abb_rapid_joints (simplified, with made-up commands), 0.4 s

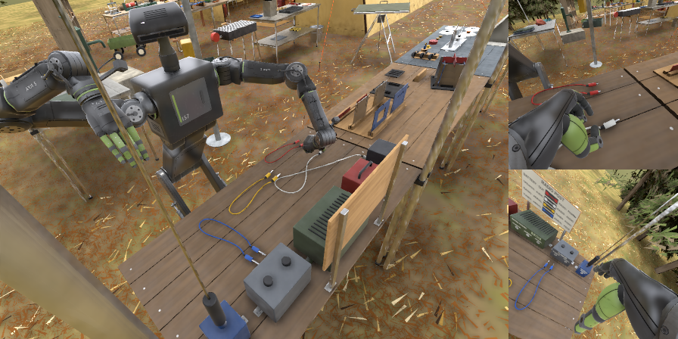R joints 18 113 22 120 109 -80 37, 345 -336 468, 0 0 -100, 100 0 0, 96, tips 15 -12 123, 21 106 124, 4 106 125, -13 107 122, -28 104 102. L joints 85 37 -126 68 99 -97 -142, 417 411 45, 1 47 -88, 100 -1 1, 10, tips 17 -29 107, 18 -65 108, 7 -43 74, -10 -41 66, -21 -39 60. Torso joints 444. Base. Camera 973 -479 827, -58 49 -65, 71 69 -11
T_ROB_R: MoveAbsJ [17.5,112.8,22.0,120.1,109.3,-80.3,36.6], v10, fine, tool0;
T_ROB_R: g_MoveTo 96.0;
T_ROB_R: Set_thumb [14.9,-12.1,123.1];
T_ROB_R: Set_index [21.1,105.7,124.2];
T_ROB_R: Set_middle [3.9,106.3,125.3];
T_ROB_R: Set_ring [-12.6,106.7,121.6];
T_ROB_R: Set_little [-28.2,104.4,102.2];
T_ROB_L: MoveAbsJ [84.8,37.4,-125.5,68.1,98.7,-97.1,-141.9], v10, fine, tool0;
T_ROB_L: g_MoveTo 9.9;
T_ROB_L: Set_thumb [17.1,-29.0,106.5];
T_ROB_L: Set_index [17.8,-64.7,107.7];
T_ROB_L: Set_middle [6.6,-43.1,74.1];
T_ROB_L: Set_ring [-10.2,-40.6,65.7];
T_ROB_L: Set_little [-21.1,-39.2,59.8];
Set_torso [443.7];
Set_base [0.0,0.0,0.0];

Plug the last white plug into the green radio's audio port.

T_ROB_R: MoveAbsJ [17.6,112.8,22.0,120.1,109.3,-80.4,36.6], v10, fine, tool0;
T_ROB_L: MoveAbsJ [82.2,36.1,-124.2,62.4,101.0,-97.4,-142.0], v60, fine, tool0;
T_ROB_L: Set_thumb [17.0,-28.9,106.5];
T_ROB_L: Set_index [17.8,-64.5,107.6];
T_ROB_L: Set_middle [6.6,-43.2,74.2];
T_ROB_L: Set_little [-20.7,-39.2,60.0];
